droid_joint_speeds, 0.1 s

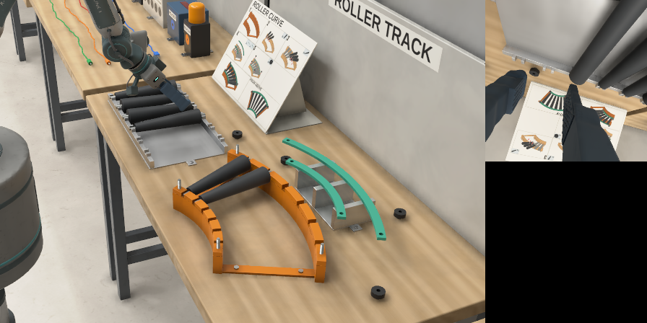R joints -12 41 117 43 -23 -22, 654 68 977, 64 -13 -76, 21 98 0, 52. Torso joints 295. Base. Camera -338 -1369 1838, 56 64 -52, 77 -64 3

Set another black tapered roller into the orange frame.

[-0.46, 0.30, -0.15, 0.37, -0.58, 0.03, 0.42, 0.000, 0.000, 0.000, 0.00]
